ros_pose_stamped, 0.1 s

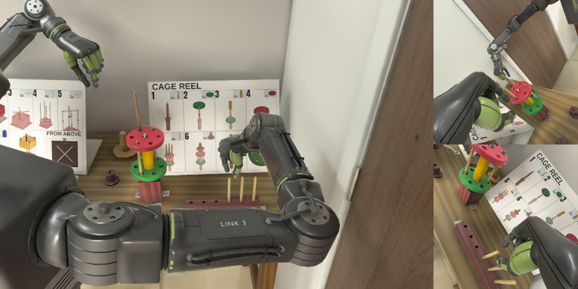R 515 -248 156, -1 0 -100, 57 82 0, 8, tips 15 31 124, 15 63 126, 6 44 74, -10 40 66, -21 39 59. L 499 154 349, -4 -29 -96, 14 95 -29, 8, tips 15 -31 124, 16 -65 126, 6 -43 74, -10 -40 66, -22 -39 59. Base. Camera -232 -503 836, 74 30 -60, 38 -93 1
right_pose: {position: {x: 0.5148, y: -0.2481, z: 0.1558}, orientation: {x: -0.296, y: -0.955, z: 0.000, w: 0.004}}
right_gripper: {position: 0.0081}
right_thumb: {thumb_x: 0.0147, thumb_y: 0.0306, thumb_z: 0.1244}
right_index: {index_x: 0.0151, index_y: 0.0635, index_z: 0.1258}
right_middle: {middle_x: 0.0065, middle_y: 0.0438, middle_z: 0.0742}
right_ring: {ring_x: -0.0101, ring_y: 0.0399, ring_z: 0.0664}
right_little: {little_x: -0.0213, little_y: 0.0394, little_z: 0.0591}
left_pose: {position: {x: 0.4987, y: 0.1541, z: 0.3490}, orientation: {x: -0.071, y: -0.987, z: 0.147, w: 0.010}}
left_gripper: {position: 0.0084}
left_thumb: {thumb_x: 0.0148, thumb_y: -0.0309, thumb_z: 0.1242}
left_index: {index_x: 0.0157, index_y: -0.0652, index_z: 0.1262}
left_middle: {middle_x: 0.0063, middle_y: -0.0434, middle_z: 0.0745}
left_ring: {ring_x: -0.0097, ring_y: -0.0400, ring_z: 0.0660}
left_little: {little_x: -0.0216, little_y: -0.0393, little_z: 0.0591}
base: {forward: 0.0000, left: 0.0000, turn_left: 0.000}

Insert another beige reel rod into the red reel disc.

right_pose: {position: {x: 0.5147, y: -0.2465, z: 0.1567}, orientation: {x: -0.296, y: -0.955, z: 0.000, w: 0.004}}
right_gripper: {position: 0.0075}
right_index: {index_x: 0.0145, index_y: 0.0640, index_z: 0.1259}
right_middle: {middle_x: 0.0064, middle_y: 0.0434, middle_z: 0.0737}
right_ring: {ring_x: -0.0102, ring_y: 0.0407, ring_z: 0.0665}
right_little: {little_x: -0.0210, little_y: 0.0393, little_z: 0.0591}
left_pose: {position: {x: 0.4987, y: 0.1541, z: 0.3489}, orientation: {x: -0.071, y: -0.987, z: 0.147, w: 0.010}}
left_thumb: {thumb_x: 0.0147, thumb_y: -0.0304, thumb_z: 0.1242}
left_index: {index_x: 0.0157, index_y: -0.0646, index_z: 0.1262}
left_middle: {middle_x: 0.0062, middle_y: -0.0433, middle_z: 0.0744}
left_little: {little_x: -0.0214, little_y: -0.0394, little_z: 0.0591}
base: {forward: -0.0001, left: -0.0001, turn_left: 0.000}
